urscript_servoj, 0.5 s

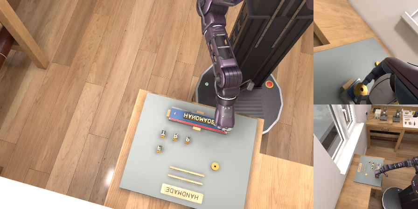R joints -19 27 0 115 18 -56 12, 362 -250 64, 0 0 -100, 100 2 0, 11, tips 12 22 104, 13 55 106, 5 37 54, -9 36 48, -18 34 44. Torso joints 834. Base. Camera 661 -484 1071, -35 0 -94, 0 100 0
servoj([-0.3360, 0.4675, -0.0035, 2.0005, 0.3122, -0.9843, 0.2112])
rq_move(220)
set_thumb([0.012, 0.022, 0.104])
set_index([0.013, 0.055, 0.106])
set_middle([0.005, 0.037, 0.054])
set_ring([-0.009, 0.036, 0.048])
set_little([-0.018, 0.034, 0.044])
set_torso([0.834])
set_base([0.000, 0.000, 0.0000])

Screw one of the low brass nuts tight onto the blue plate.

servoj([-0.3255, 0.2874, 0.0495, 2.0305, 0.0627, -1.0931, 0.3752])
rq_move(255)
set_thumb([0.013, 0.031, 0.102])
set_index([0.014, 0.045, 0.103])
set_middle([0.005, 0.037, 0.055])
set_little([-0.017, 0.034, 0.044])
set_base([0.000, 0.000, 0.0001])
